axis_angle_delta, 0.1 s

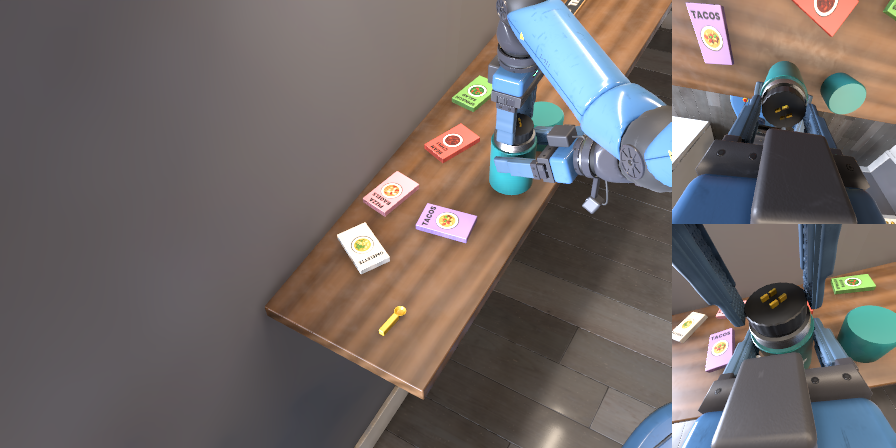R 580 -30 78, 93 10 -35, 11 -99 0, 75. L 583 -29 136, 0 0 -100, 19 -98 0, 62. Base. Camera 107 727 903, 54 -40 -74, -70 -70 -13

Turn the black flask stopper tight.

right position: 0.0 0.0 0.0; rotation: 0.67 0.70 0.24 0.1; gripper: 6.1
left position: 0.0 0.0 0.0; gripper: 4.7
base: 0.0 0.0 0.0
